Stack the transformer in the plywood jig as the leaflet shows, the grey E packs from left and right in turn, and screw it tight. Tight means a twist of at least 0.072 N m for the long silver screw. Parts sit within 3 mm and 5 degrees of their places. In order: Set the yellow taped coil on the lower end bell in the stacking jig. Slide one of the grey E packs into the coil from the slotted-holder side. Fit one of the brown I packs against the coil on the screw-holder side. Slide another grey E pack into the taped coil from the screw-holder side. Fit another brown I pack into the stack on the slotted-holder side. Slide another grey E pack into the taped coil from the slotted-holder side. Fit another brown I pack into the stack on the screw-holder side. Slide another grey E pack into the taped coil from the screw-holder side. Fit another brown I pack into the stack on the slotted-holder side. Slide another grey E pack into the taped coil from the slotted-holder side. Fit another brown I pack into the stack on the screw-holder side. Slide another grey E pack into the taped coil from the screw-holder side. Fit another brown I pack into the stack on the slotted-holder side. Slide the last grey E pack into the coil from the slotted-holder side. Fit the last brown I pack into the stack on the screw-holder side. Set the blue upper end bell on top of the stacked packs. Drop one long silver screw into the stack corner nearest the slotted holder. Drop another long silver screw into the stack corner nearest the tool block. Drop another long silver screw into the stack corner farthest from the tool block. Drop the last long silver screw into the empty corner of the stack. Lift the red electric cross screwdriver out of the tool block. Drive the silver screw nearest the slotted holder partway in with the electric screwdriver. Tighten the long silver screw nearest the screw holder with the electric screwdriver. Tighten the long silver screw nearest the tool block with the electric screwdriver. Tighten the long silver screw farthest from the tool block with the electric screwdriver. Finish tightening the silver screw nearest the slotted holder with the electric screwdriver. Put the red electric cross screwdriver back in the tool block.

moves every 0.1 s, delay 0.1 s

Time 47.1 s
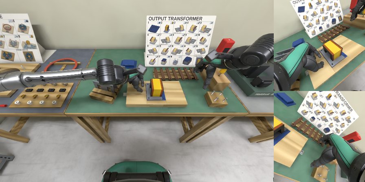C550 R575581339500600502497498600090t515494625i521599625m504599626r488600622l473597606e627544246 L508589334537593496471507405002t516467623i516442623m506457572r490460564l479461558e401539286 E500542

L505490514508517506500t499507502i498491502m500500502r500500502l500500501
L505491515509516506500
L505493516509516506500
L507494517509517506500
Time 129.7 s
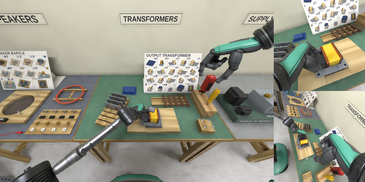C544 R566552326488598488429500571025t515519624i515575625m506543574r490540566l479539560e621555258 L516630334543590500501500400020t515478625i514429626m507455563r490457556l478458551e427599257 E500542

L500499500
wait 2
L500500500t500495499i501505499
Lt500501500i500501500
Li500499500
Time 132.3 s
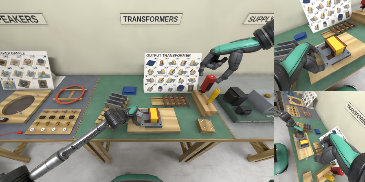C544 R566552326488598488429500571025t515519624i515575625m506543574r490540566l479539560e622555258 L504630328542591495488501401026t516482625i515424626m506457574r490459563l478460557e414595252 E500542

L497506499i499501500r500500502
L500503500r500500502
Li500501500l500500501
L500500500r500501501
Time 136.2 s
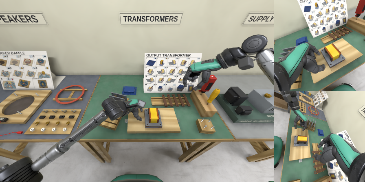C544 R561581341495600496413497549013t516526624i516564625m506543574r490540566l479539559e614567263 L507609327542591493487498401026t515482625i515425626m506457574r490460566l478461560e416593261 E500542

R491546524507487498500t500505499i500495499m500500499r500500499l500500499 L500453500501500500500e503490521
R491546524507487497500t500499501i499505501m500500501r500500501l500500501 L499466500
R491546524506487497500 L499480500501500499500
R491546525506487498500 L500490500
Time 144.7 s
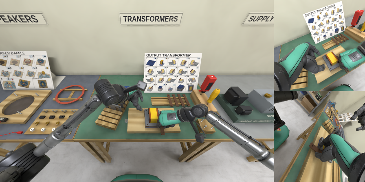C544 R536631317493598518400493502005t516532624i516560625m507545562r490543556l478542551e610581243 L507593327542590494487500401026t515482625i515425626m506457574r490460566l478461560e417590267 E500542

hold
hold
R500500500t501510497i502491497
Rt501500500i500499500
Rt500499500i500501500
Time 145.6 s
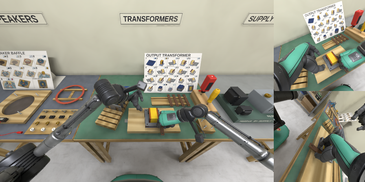C544 R536632317493598519400493502010t516529624i516563625m507545562r490543556l478542551e610581243 L507593327542590494487500401026t515482625i515425626m506457574r490460566l478461560e417590268 E500542

hold
hold
hold
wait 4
R500498499
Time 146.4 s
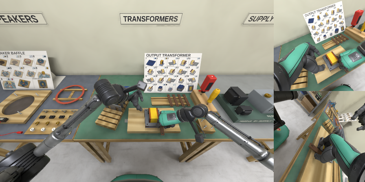C544 R536632317493598519400493502014t516526624i516566625m507545562r490543556l478542551e610581243 L507593327542590494487500401026t515482625i515425626m506457574r490460566l478461560e417590268 E500542

R500495498
R500494494i500501500m500499502r500499501l500499501
R500493488m500499506r500499502
R501494482500498500500t499499500i499502500r500498506l501498505
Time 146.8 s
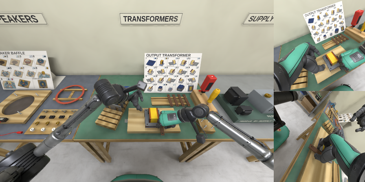C544 R536629315493598519400493502014t516526624i516566625m507544565r490542557l478541551e612579242 L507593327543590494487500401026t515482625i515425626m506457574r490460566l478461560e417590267 E500542

R503497478500496499500m500500506r500499504l501499504
R506500479500494498500r500499507
R509503482499492496500m499501504l501499503
R509505488499491496500m499500502r500499504
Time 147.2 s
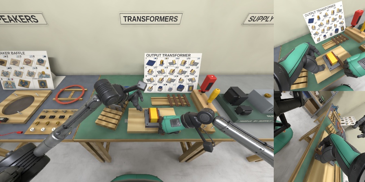C544 R538629306495598518400496494015t515526624i515568625m507544571r490541564l479539556e616575238 L507593327543590494487500401026t515482625i515425626m506457574r490460566l478461560e417590268 E500542

R508506493500492497500m500500502l500499502
R506506497500495498500m500500502r500500501l500500502
R503505498m500500502
Rm500500502
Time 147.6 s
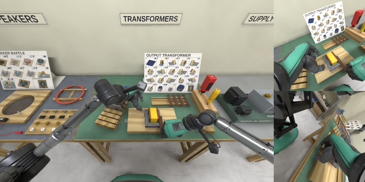C544 R540631304496598517401499486015t515526624i515568625m506544573r490540566l479539559e617573238 L507593327542590494487500401026t515482625i515425626m506457574r490460566l478461560e417590267 E500542

hold
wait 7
R500500501
R501500502500500499500
R502500503
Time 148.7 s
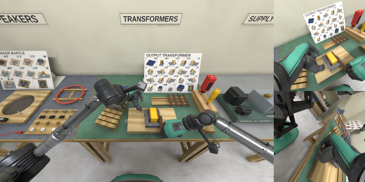C544 R541632304497598517401499486015t515526624i515568625m506544574r490540566l479539559e617574238 L507593327542590494487500401026t515482625i515425626m506457574r490460566l478461560e417590268 E500542

R502499503
R501499504
R501500505
R500500506
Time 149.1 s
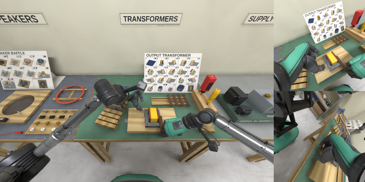C544 R541632306497598517401500486015t515526624i515568625m506544574r490540566l479539559e616574239 L507593327542590494487500401026t515482625i515425626m506457574r490460566l478461560e417590268 E500542

R499499506
R500500506
R500500506
R500500506
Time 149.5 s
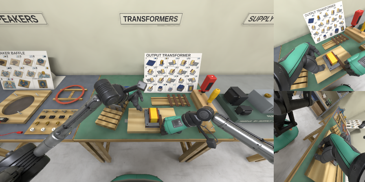C544 R541632309497598517401500486015t515526624i515568625m506544574r490540566l479539559e615576241 L507593327542590494487500401026t515482625i515425626m506457574r490460566l478461560e417590268 E500542

R500500505i500499500
R500500505
R500499506
R500499506
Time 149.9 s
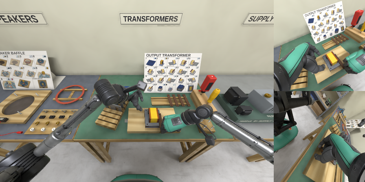C544 R541632311497598517401500486015t515526624i515568625m506544574r490540566l479539559e614577243 L507593327542590494487500401026t515482625i515425626m506457574r490460566l478461560e417590268 E500542

R500500506
R500500506
R500500506
R499500506
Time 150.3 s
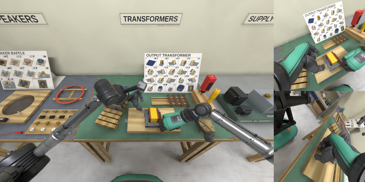C544 R541632314497598517401500486015t515526624i515568625m506544574r490540566l479539559e613578244 L507593327542590494487500401026t515482625i515425626m506457574r490460566l478461560e417590268 E500542

R500500506i500501500
R500500506
R500500505
R500500504
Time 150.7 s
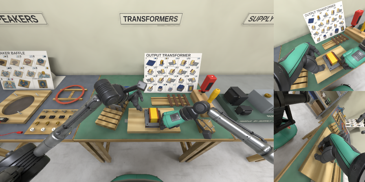C544 R541632316497598517401500486015t515526624i515568625m506544574r490540566l479539559e612579246 L507593327542590494487500401026t515482625i515425626m506457574r490460566l478461560e417590268 E500542

R500499504
Ri500499500
R500500501
hold
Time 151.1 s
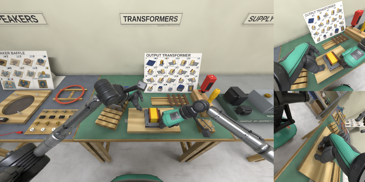C544 R541632317497598517401500486015t515526624i515568626m506544574r490540566l479539559e611579247 L507593327542590494487500401026t515482625i515425626m506457574r490460566l478461560e417590267 E500542

hold
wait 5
R500499501
hold
R500500501
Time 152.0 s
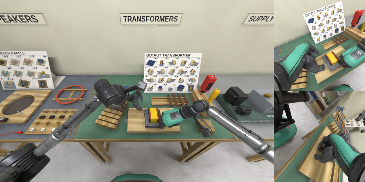C544 R541632318497598517401500486015t515526624i515568626m506544574r490540566l479539559e611579247 L507593327542590494487500401026t515482625i515425626m506457574r490460566l478461560e417590268 E500542

R500500502
hold
R500500501
hold
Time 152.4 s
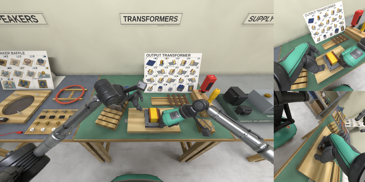C544 R541632318497598517401500486015t515526624i515568626m506544574r490540566l479539559e611579247 L507593327542590494487500401026t515482625i515425626m506457574r490460566l478461560e417590268 E500542

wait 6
R500499499t500494500i500506500
R500497497t500493500i500507500
R499493494
R498488491
R492483489502500500500
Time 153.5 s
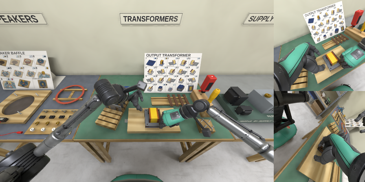C544 R541630316497598518401500486025t515519624i515574626m506544574r490540566l479539559e612578246 L507593327542590494487500401026t515482625i515425626m506457574r490460566l478461560e417590267 E500542

R483481487503501500500
R471484485505503500500
R460489483507503500500
R452492481509504499500
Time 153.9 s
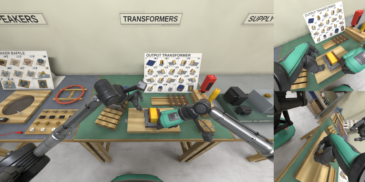C544 R532623311498597523401501489025t515519624i515575626m506544574r490540566l479539559e612579245 L507593327542590494487500401026t515482625i515425626m506457574r490460566l478461560e417590268 E500542

R448493481511505499500e475526498
R446492482512505499500e468531498
R447490484513505499500e461532499
R449487489515506498500e456530501
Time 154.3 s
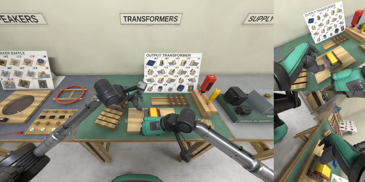C544 R509619303501592538400503496025t515519624i515575626m506544574r490540566l479539559e599591244 L507593327542590494487500401026t515482625i515425626m506457574r490460566l478461560e417590268 E500542

R452486496516506497500e453527502
R458487507517507497500
R464492517518507496500
R468498528519507497500
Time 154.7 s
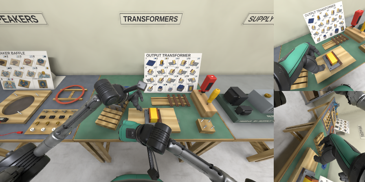C544 R490613304509581558400507507025t515519624i515575626m506544574r490540566l479539559e579601247 L507593327542590494487500401026t515482625i515425626m506457574r490460566l478461560e418590268 E500542

R470505537518506498500 L500500500
R471512542517506498500
R471518544517506499500
R469522543516505500500
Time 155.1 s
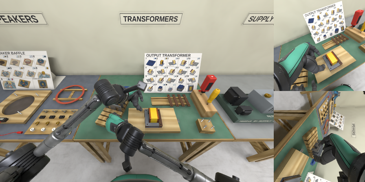C544 R477615320519563575402507519025t515519624i515575626m506544574r490540566l479539559e565603252 L507593327542590494487500401026t515482625i515425626m506457574r490460566l478461560e417590267 E500542

R469524540515505501500
R471523536513505501500
R475521530511504501500
R483515522508502500500
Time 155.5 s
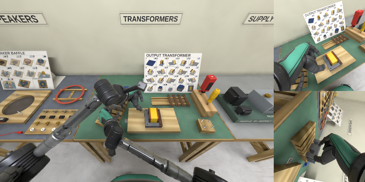C544 R464624337525547585404502527025t515519624i515575626m506544574r490540566l479539559e549602255 L507593327542590494487500401026t515482625i515425626m506457574r490460566l478461560e417590267 E500542

R491510514505501500500e490495510
R497506507
hold
hold
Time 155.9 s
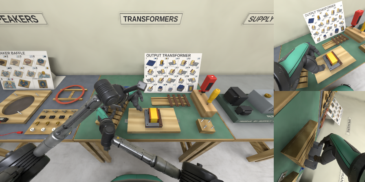C544 R459627341526542587404500529025t515519624i515575626m506544574r490540566l479539559e546601257 L507593327542590494487500401026t515482625i515425626m506457574r490460566l478461560e417590267 E500542

hold
hold
hold
hold
R501501502e502499504
